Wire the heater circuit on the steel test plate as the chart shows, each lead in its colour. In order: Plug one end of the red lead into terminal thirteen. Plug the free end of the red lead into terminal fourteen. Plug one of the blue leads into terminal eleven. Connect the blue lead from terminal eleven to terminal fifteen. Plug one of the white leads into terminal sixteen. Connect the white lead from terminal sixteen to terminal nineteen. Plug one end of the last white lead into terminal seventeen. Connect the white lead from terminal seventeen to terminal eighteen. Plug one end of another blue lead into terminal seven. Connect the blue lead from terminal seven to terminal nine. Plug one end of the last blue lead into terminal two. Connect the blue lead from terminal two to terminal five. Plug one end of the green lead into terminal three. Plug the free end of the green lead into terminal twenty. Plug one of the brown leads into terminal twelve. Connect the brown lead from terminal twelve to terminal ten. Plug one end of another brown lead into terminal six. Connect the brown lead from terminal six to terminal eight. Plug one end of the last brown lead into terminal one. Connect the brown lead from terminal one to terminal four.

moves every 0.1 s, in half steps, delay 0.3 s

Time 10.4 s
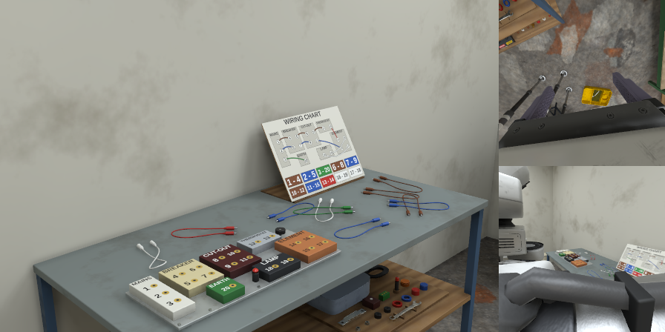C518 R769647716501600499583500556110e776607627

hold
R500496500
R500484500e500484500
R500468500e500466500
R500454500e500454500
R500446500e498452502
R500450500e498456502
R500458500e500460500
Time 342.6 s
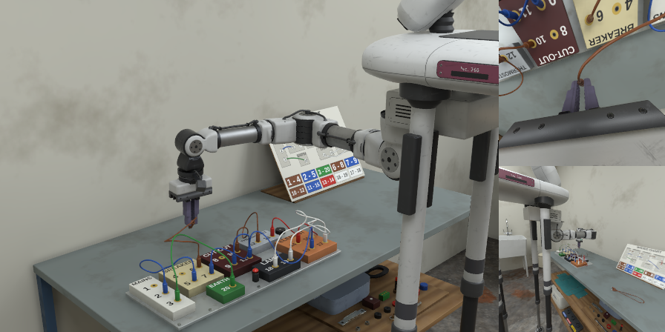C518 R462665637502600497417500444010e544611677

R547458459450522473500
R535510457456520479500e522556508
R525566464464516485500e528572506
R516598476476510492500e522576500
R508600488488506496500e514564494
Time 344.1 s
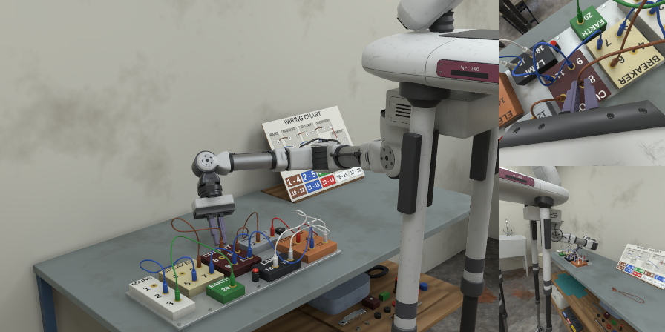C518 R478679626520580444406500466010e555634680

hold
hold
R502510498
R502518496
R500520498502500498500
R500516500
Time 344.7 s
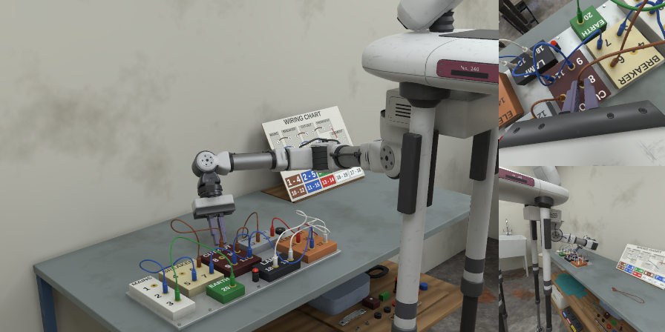C518 R479679626520581444406500466010e555635680

R500518498
R500520498
R500526500502500502500e502504500
R500530498
R500526498
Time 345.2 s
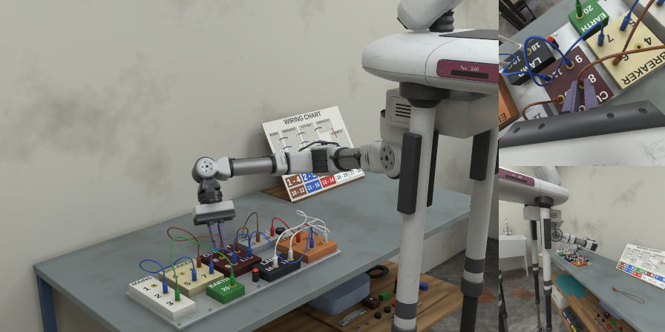C518 R479684626521581445406501466010e555637679

hold
R500516498
R500512500502500500500
R500504500
R500500500502500500500
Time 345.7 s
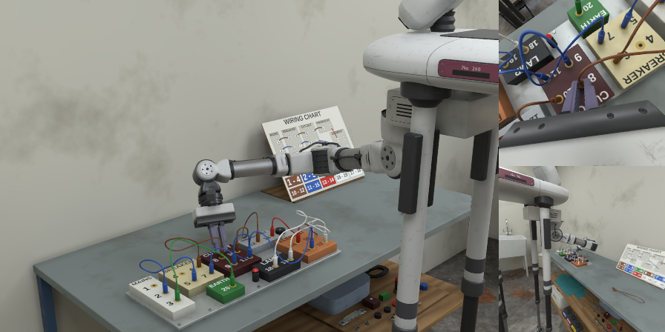C518 R479685626520581444406500466010e555637679

R500498500
R500498500500500500500
hold
hold
R500500500500500500516
hold
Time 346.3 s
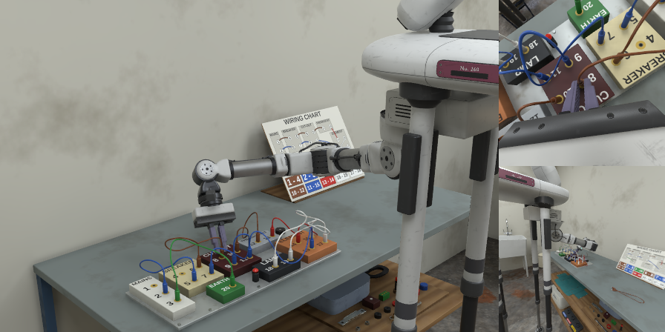C518 R479685626521581445406501466010e555637679

hold
hold
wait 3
R496482512500500500494
R490460528
R483434546e490458508
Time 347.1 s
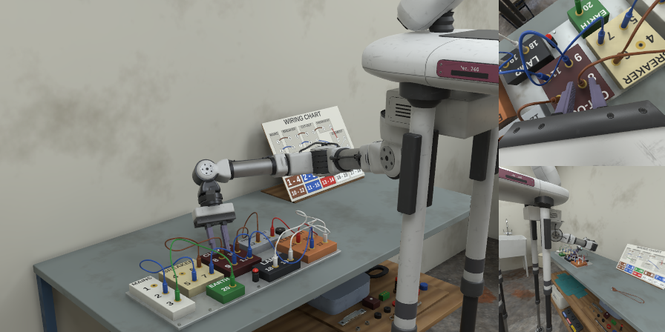C518 R479685626521581445406501466026e555637679

R481416560e486446508
R477400572e480440504
R481398574500502500500e486440504
R509418576502518500500e532452523
R543444575506536502500
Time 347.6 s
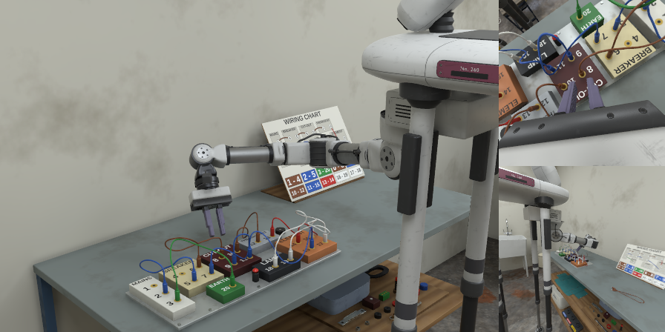C518 R475670636521581445406501466020e553626680

R571470571510548502500
R583486563510552502500e639496542
R587496555510556500500
R589500554510556498500
R589502554510556496500e640500504
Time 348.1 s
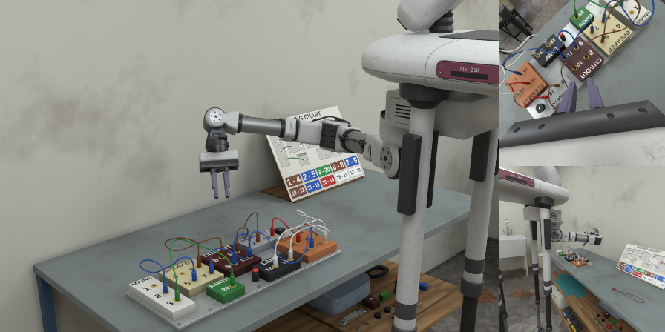C518 R483654656504584446400500492020e575620690

R589502554510556496500e636494494
R589502554510554496500e626486486
R589502554508554494500e624490476
R591500554508556492500e617486468
R591500554508556492500e611484462
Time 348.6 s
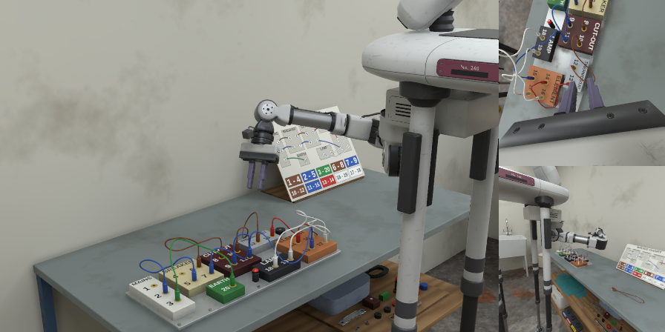C518 R507654670480589458410500543020e611619690

R591502554506556492500e601482458
R589500554506556490500e591478456
R591500554504556490500e585478451
R591500554504556490500e577474451
R591500554504558488500
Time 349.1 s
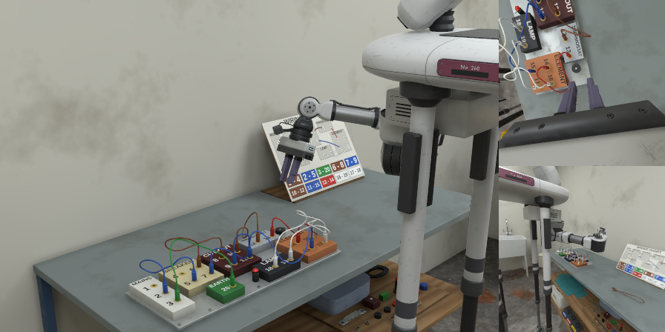C518 R531654684469593478443500582020e640614680

R591500554502558488500
R591500554500558488500e553476453
R591500554498556488500e545472457
R591500554498556488500e537472461
R591502554498558488500e531474465
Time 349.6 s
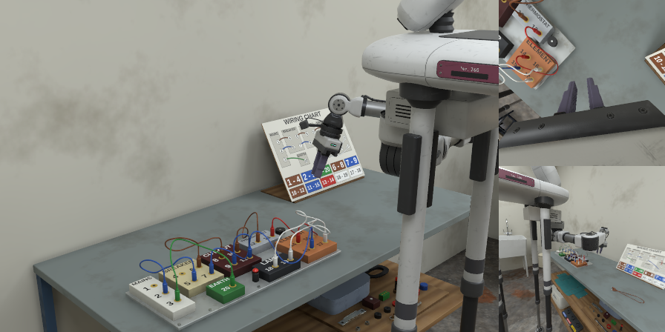C518 R555655698472596497492500600020e657609667

R591506554496558488500e527480468
R591508556494558490500e518484476
R589512554494556490500e514486480
R589516554494556490500e508486486
R589520554492556492500e506490490
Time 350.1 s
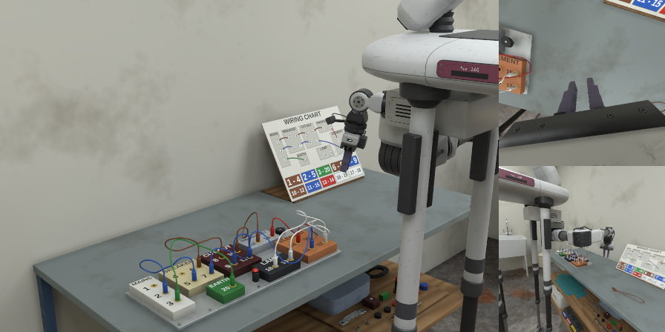C518 R579655713484598507543501590020e665603658

R589524554492556492500
R587528551490556492500
R587534551490556494500
R585536553490556496500e492510512
R587540551490556496500e490510514
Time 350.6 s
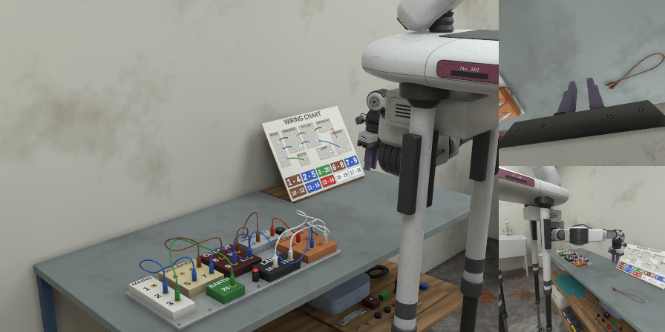C518 R602660727495600506582500557020e666602656

R585542551490554496500e486514518
R583546549490554498500e482526526
R579546547490550500500e477528530
R569546543492544500500
R551542531494534500500
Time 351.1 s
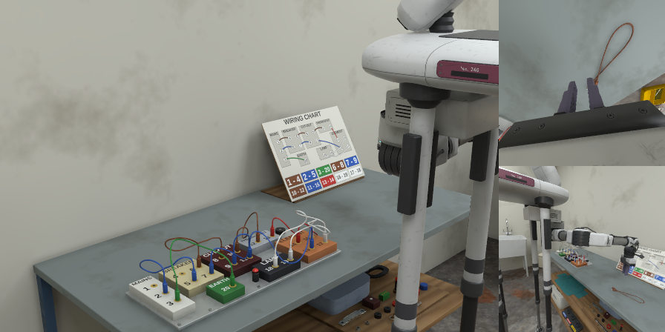C518 R625670741500600497600500509020e663606661

R532534521496522500500
R516520510
hold
hold
hold
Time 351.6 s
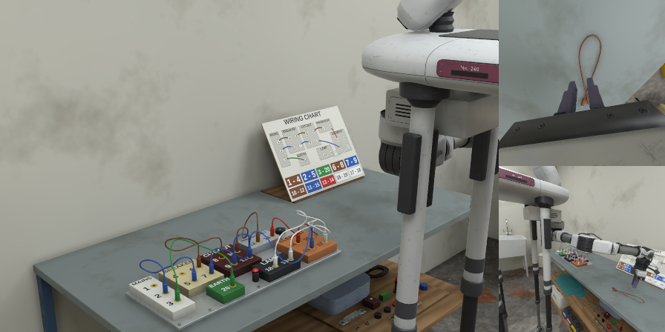C518 R639680750497600491597501477020e658612666

R496516498500502500500
R492534496500504500500
R490544494500504500500
R492544496500504500500e500516496
R494540496
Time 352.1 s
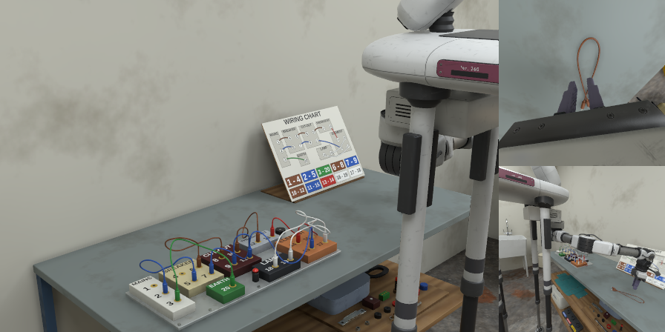C518 R639682750498600491597500476020e658614666

R496534498500502500500
R496532498
R498528498
R498524498
R500518500
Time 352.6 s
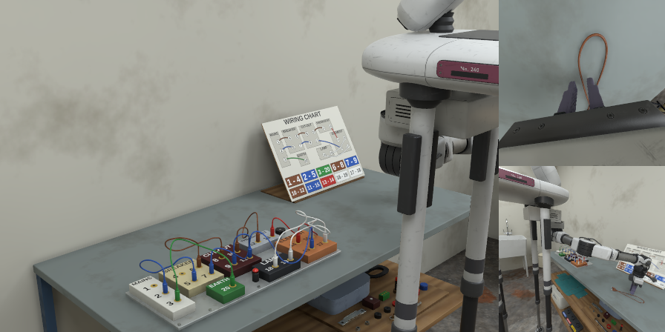C518 R637693749497600491596500474020e657619666

R500512500
hold
hold
R500506500500500500480
R500502500
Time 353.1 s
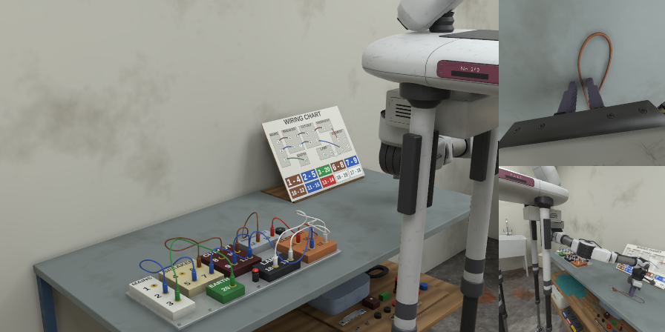C518 R637696748498600492596500474020e657621666

hold
R496502500500500502500
hold
hold
hold
hold
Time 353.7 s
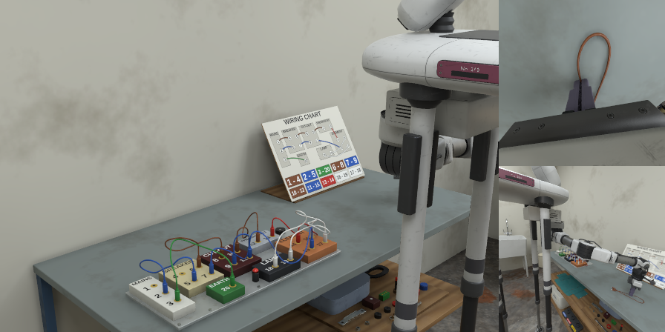C518 R637696748498600492596500473002e657621666

R498480500
R498454500e506472496
R502420500e508454498
R502396498e510442494
R496380490e512436488
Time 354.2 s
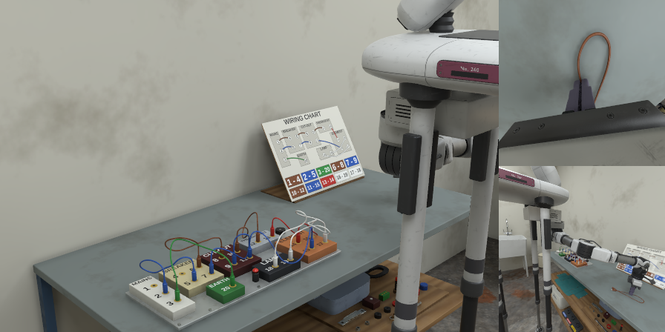C518 R636692748497600492596500473002e658618666

R490372480e516436478
R486372472e514432476
R487372468e512432474
R487372468e506432476
R487372468e502436478
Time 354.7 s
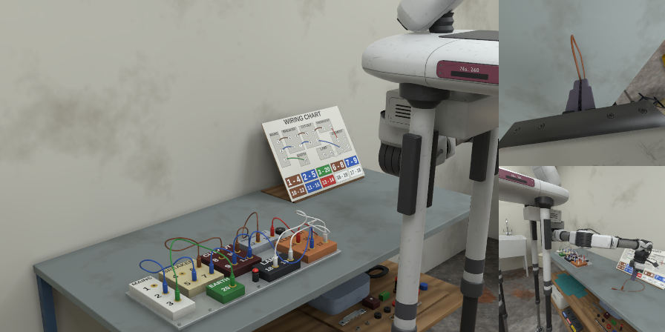C518 R635661745497600492596500473002e661602662

R487374468e498438480
R487376468e494438480
R487382470e490442482
R486394472e490452484
R490418478e490462488
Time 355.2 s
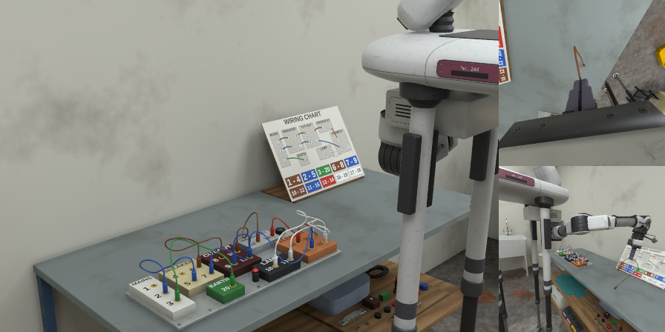C518 R631628736498600492596500473002e662585656

R494446486e492472492
R498474494
R498490498
hold
hold
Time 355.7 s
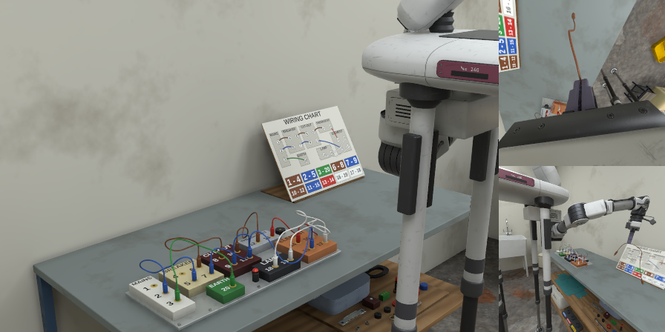C518 R629609731497600491596500473002e660575653

hold
hold
hold
hold
hold
